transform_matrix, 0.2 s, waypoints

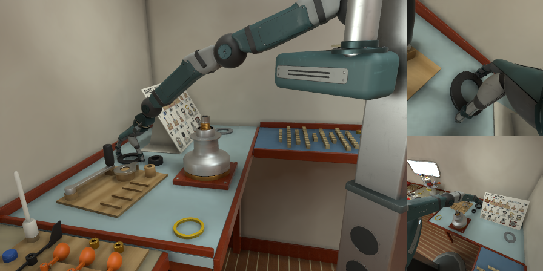R 659 453 11, 2 2 -100, 81 59 3, 96, tips 15 -15 122, 21 101 125, 4 108 124. Base. Camera -386 659 408, 85 -44 -30, -47 -88 -4
matrix: -0.588 0.809 0.023 0.659 0.809 0.587 0.015 0.453 -0.001 0.027 -1.000 0.011; gripper: 0.096; thumb: 0.015 -0.015 0.122; index: 0.021 0.101 0.125; middle: 0.004 0.108 0.124
base: 0.000 0.000 0.000

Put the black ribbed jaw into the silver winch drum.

matrix: -0.585 0.811 0.017 0.658 0.811 0.585 0.010 0.452 -0.002 0.020 -1.000 0.009; gripper: 0.090; thumb: 0.015 -0.005 0.125; index: 0.021 0.095 0.126; middle: 0.004 0.105 0.125
